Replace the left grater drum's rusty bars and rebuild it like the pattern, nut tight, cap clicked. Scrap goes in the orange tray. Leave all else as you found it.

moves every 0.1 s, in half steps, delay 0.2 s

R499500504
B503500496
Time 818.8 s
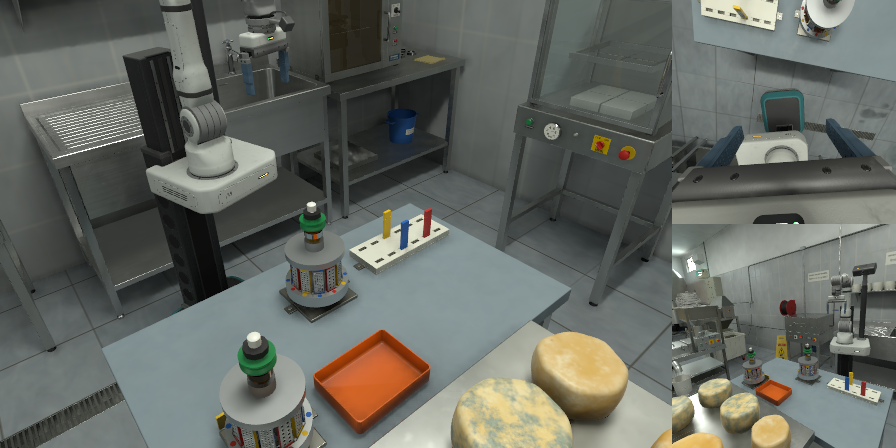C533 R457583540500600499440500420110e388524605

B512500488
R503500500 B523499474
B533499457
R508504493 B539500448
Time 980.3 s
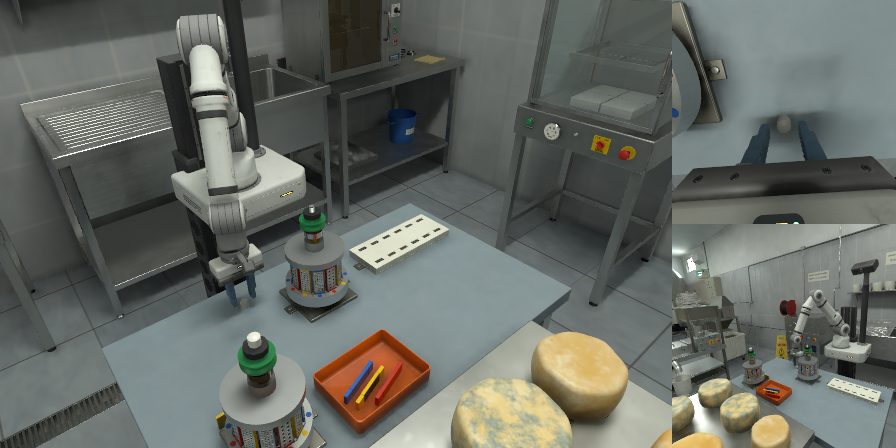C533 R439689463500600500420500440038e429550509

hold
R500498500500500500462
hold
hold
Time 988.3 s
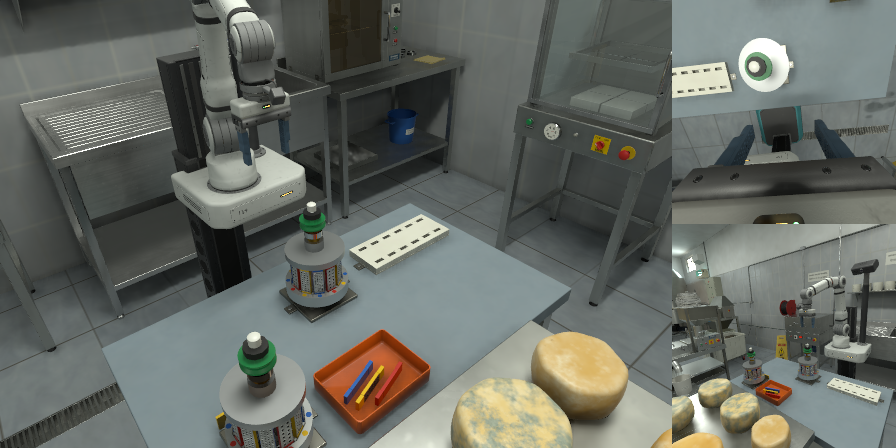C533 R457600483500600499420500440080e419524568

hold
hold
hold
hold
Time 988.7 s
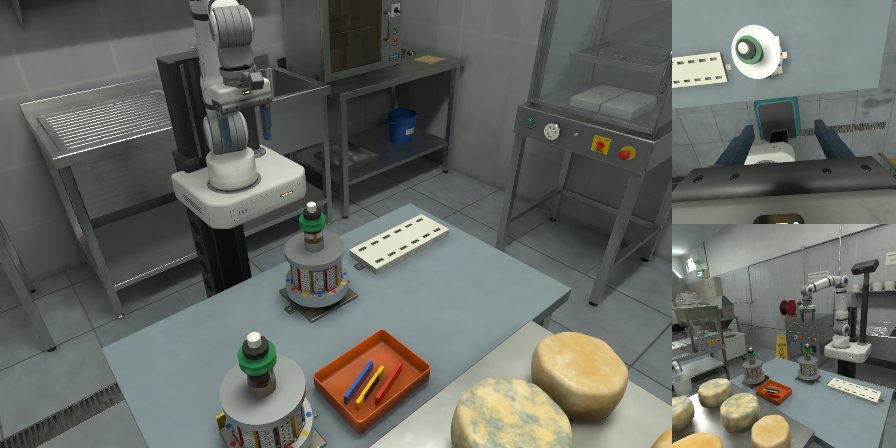C533 R451596485500600500420500440080e418524571

hold
hold
hold
hold
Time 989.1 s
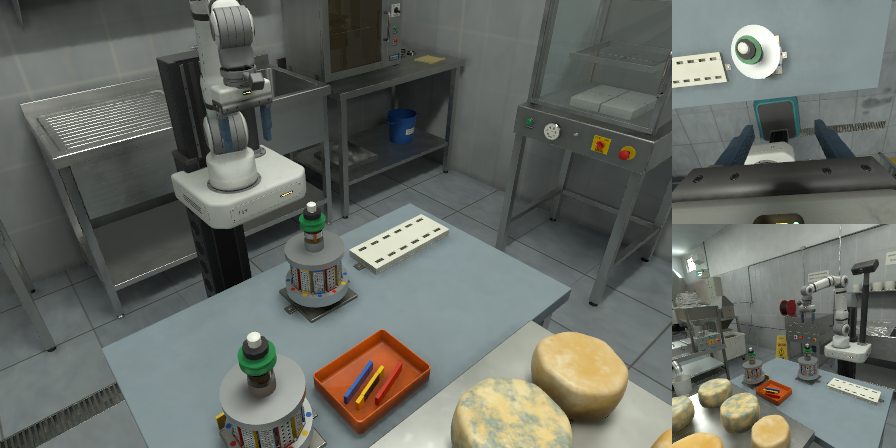C533 R451596485500600500420500440080e418524571

hold
hold
hold
hold
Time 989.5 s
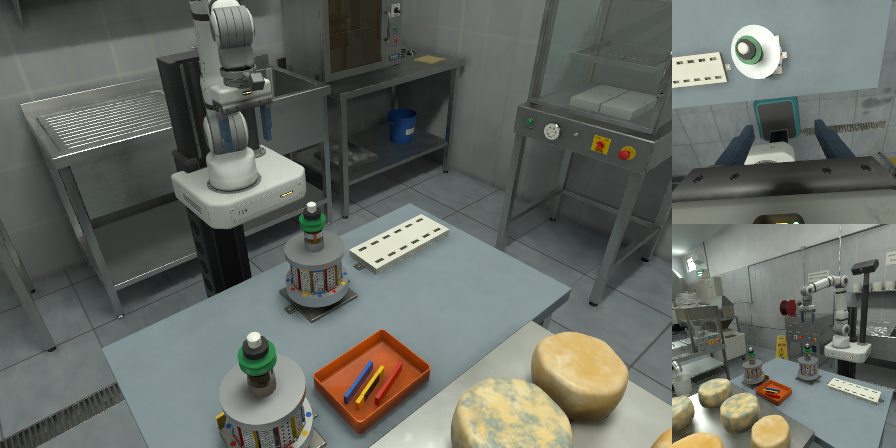C533 R451596485500600500420500440080e418524571

done
